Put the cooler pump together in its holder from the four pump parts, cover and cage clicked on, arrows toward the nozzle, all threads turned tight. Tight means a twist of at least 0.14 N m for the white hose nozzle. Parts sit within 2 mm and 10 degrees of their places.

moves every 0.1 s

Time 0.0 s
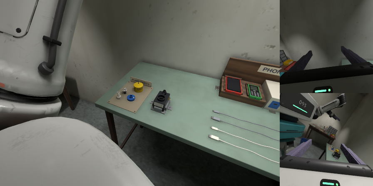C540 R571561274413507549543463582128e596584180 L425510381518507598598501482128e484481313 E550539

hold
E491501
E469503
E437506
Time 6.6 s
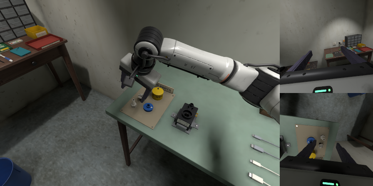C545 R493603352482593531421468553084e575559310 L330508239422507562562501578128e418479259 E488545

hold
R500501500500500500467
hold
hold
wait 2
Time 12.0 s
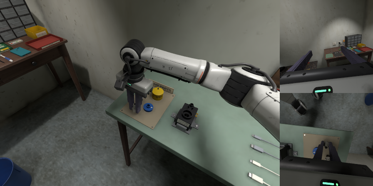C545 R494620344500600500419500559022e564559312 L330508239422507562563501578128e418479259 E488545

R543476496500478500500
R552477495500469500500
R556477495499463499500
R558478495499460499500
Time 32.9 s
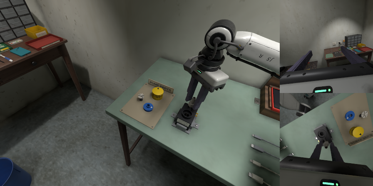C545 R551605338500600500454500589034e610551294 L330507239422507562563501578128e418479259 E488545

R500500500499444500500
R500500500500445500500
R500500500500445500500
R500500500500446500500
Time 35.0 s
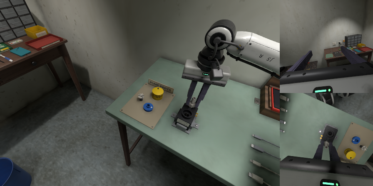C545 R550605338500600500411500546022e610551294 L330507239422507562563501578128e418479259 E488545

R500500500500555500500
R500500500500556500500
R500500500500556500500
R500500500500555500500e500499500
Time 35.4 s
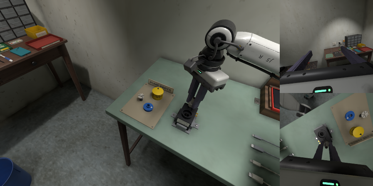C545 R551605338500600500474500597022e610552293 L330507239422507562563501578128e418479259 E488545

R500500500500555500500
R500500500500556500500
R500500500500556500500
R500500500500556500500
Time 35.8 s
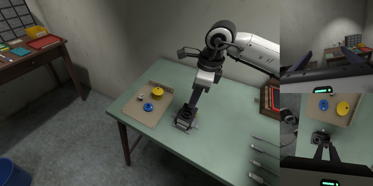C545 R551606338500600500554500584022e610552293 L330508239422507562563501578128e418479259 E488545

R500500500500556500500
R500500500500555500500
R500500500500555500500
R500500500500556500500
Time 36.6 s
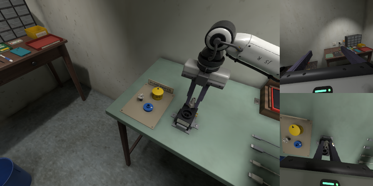C545 R551606338500600500585500447022e609554293 L330508239422507562563501578128e418479259 E488545

R500500500500556500500
R500500500500556500500
R500500500500554500500
R500500500500549500500
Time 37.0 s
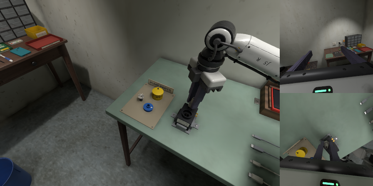C545 R551606338500600500509500400022e609556293 L330508239422507562563501578128e418479259 E488545

R500500500500540500512
R500500500500523500500
R500499500500508500500
hold
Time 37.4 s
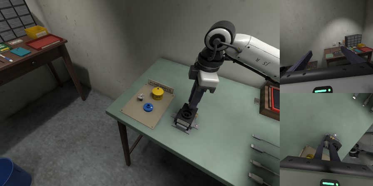C545 R551606338500600500480500402026e608556293 L330508239422507562563501578128e418479259 E488545

hold
hold
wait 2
R500501500500486500500
R500501500500471500500
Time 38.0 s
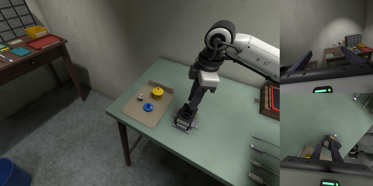C545 R551606338500600500488500401034e608556293 L330508239422507562563501578128e418479259 E488545

R500500500499458500500
R500500500499449500500
R500500500500446500500
R500500500500445500500
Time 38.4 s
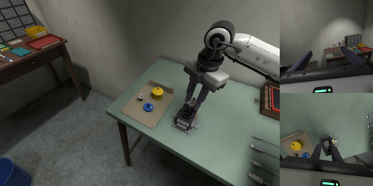C545 R551606338500600500555499417034e608555294 L330508239422507562563501578128e418479259 E488545

R500499500500445501500
R500500500500445501500
R500500500500445500500
R500500500500444500500
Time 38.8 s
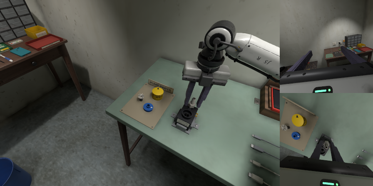C545 R551606338500600500599500485034e609554294 L330508239422507562563501578128e418479259 E488545

R500500500500444500500
R500500500500445501500
R500500500500445501500e503494499
R500500500500445500500
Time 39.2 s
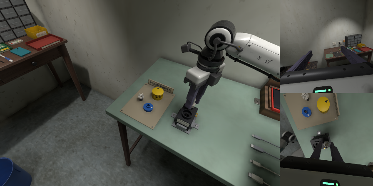C545 R551606338500600500578500563034e609553293 L330508239422507562563501578128e418479259 E488545

R500500500500445500500
R499500500500445500500
R500500500500445500500
R500500500500445500500
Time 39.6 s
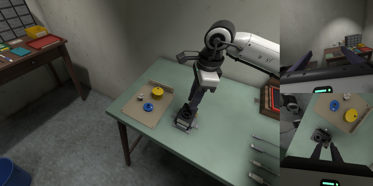C545 R550606338500600500507500600034e609552294 L330508239422507562563501578128e418479259 E488545

R500500500500445500500
R500500500500446500500
R500500500499456500500
R500500500499469500500
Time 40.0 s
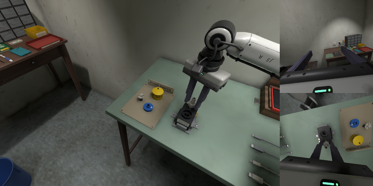C545 R550606338500600500436500577034e610551294 L330508239422507562563501578128e418479259 E488545

R500500500500483500500
hold
hold
R500500500500501500466
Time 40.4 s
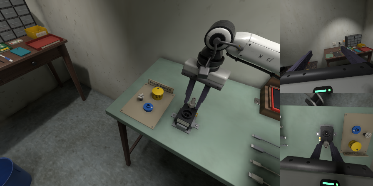C545 R550606338500600500425500566034e610551294 L330508239422507562563501578128e418479259 E488545

hold
hold
hold
hold
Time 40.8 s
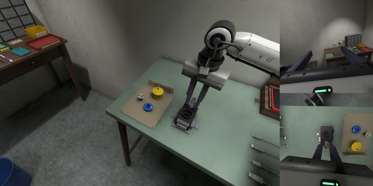C545 R550606338500600500425500567026e610551294 L330508239422507562563501578128e418479259 E488545

hold
R500500500500503500500
R500500500500519500500
R500500500500536500500
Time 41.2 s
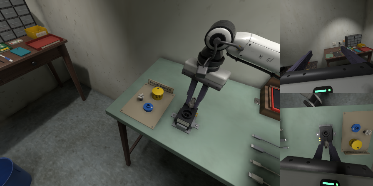C545 R550606338500600500429500570022e610551294 L330508239422507562563501578128e418479259 E488545

R500500500500548500500
R500500500500553500500
R500500500500555500500
R500500500500556500500e500499500
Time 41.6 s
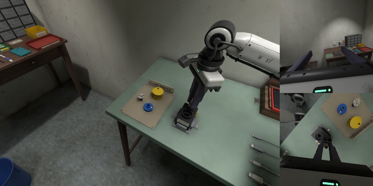C545 R551606338500600500494500600022e609552293 L330508239422507562563501578128e418479259 E488545

R500500500500556500500
R500500500500556500500
R500500500500555500500
R500500500500555500500
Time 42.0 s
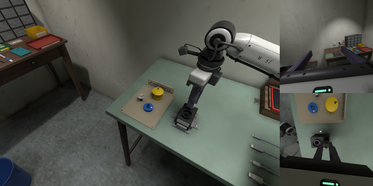C545 R551606338500600500577500564022e609553293 L330508239422507562563501578128e418479259 E488545

R500500500500556500500
R500500500500556500500
R500500500500555500500
R500500500500555500500
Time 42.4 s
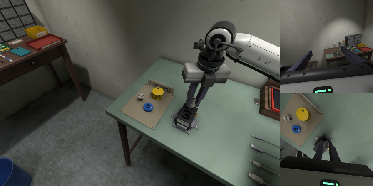C545 R551606338500600500599500486022e609554293 L330508239422507562563501578128e418479259 E488545

R500500500500556500500
R500500500500556500500
R500500500500556500500e499499501
R499500500500554500500
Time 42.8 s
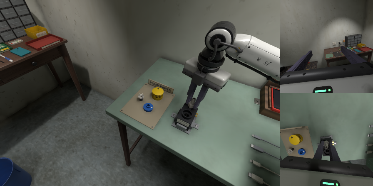C545 R551606338500600500556500417022e609555293 L330508239422507562563501578128e418479259 E488545

R499500500500548500500
R500500500500539500500
R500500500500523500500
hold
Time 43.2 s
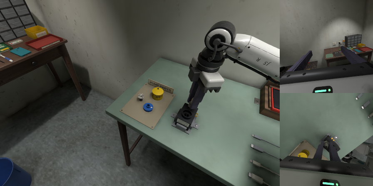C545 R551606338500600500504500400022e609556293 L330508239422507562563501578128e418479259 E488545

hold
hold
R499500501500507500500
R499500501500512500500
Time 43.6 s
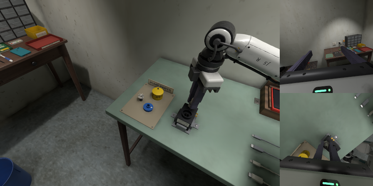C545 R551606338500600500500500400022e609556293 L330508239422507562563501578128e418479259 E488545

R500500501500509500500
hold
hold
R500500501500502500512
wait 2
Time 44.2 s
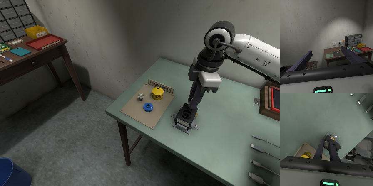C545 R551606338500600500494500400022e608556294 L330508239422507562563501578128e418479259 E488545

hold
R500500500
hold
hold
hold
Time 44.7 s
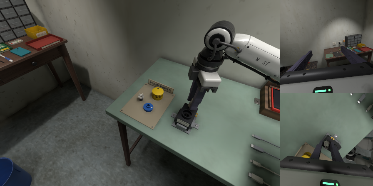C545 R551606338500600500492500400034e608556294 L330508239422507562563501578128e418479259 E488545

R500487500
R499473500e501481504
R495470502501496501500e498475507
R490475505501491501500e495479508
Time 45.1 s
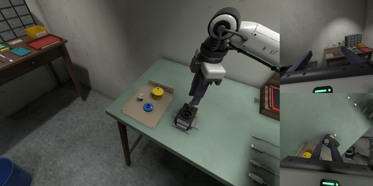C545 R550599338500600500493500400034e608550295 L330508239422507562562501578128e418479259 E488545

R477486511503479501500
R464496517505466501500
R459504519507456501500
R460508518509451500504
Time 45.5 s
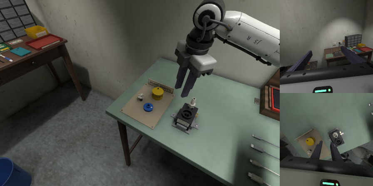C545 R537594345497600506540507408034e600547302 L330508239422507562562501578128e418479259 E488545

R463510517510449499500
R464510517511448497507
R464511517512449496500
R464512517512450495500
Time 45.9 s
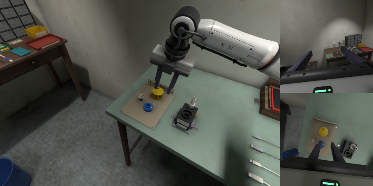C545 R521599353492598518592514464041e591549307 L330508239422507562562501578128e418479259 E488545

R462515517513450493500
R461516518513453493500
R465517516510464494500
R473515513507476495500
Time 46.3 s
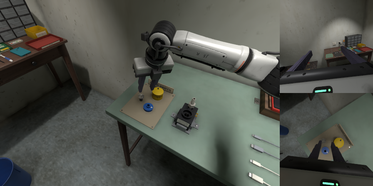C545 R506604359488596527597505525041e581551311 L330508239422507562562501578128e418479259 E488545

R484510507504487497500
R494505503502495500500
hold
hold
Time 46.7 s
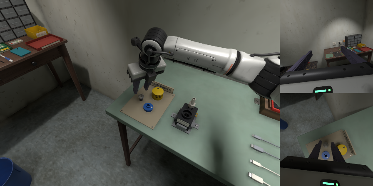C545 R500609362486595529591500542041e577552311 L330508239422507562563501578128e418479259 E488545

R500500500500500500500
hold
R500501499
R500506499
R500513500
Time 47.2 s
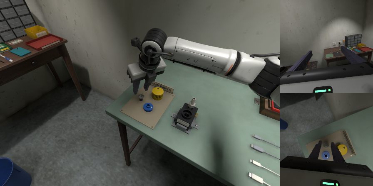C545 R500610362486595529591500542041e578552311 L330508239422507562563501578128e418479259 E488545

R500515500
R500512500
R500506500
R500502500
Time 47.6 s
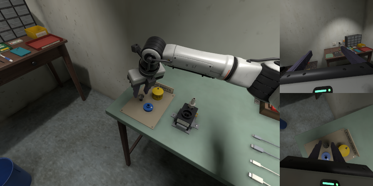C545 R500614362486595529591500542041e578555311 L330508239422507562563501578128e418479259 E488545

hold
R500500500500500500483
hold
hold
hold
